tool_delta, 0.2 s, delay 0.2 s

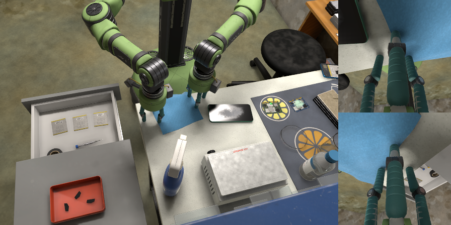R -16 778 450, -2 100 -1, -6 -1 -100, 46. L 141 778 527, 1 100 0, -90 1 -44, 47. Camera 1051, 5 86 51, 100 -5 0

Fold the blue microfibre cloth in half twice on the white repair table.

R505497502501501500480 L500506502501500500465
